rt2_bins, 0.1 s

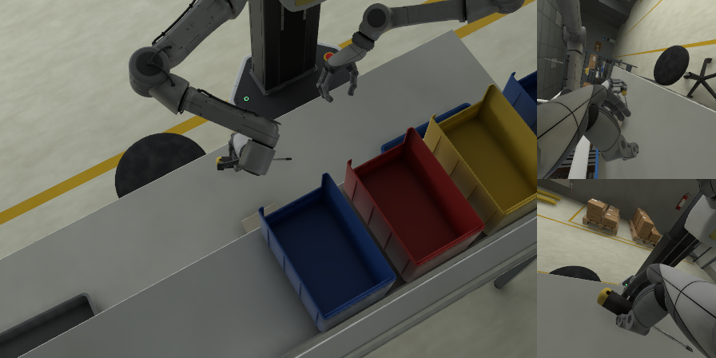R 419 -475 61, -1 -19 -98, -92 38 -6, 25, tips 15 28 134, 25 71 135, 6 69 135, -12 66 131. L 411 -135 137, 52 -24 -82, 26 96 -11, 51, tips 13 -17 134, 25 -85 135, 7 -85 135, -11 -85 131. Camera 1202 -792 1878, -35 19 -92, 49 87 -1

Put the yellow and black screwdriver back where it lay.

0 129 120 126 129 128 142 229 128 128 128 128 128 128 128 128 128 128 128 128 128 128 128 128 128 128 129 128 128 128 128 128 128 128 128 128 128 128 128
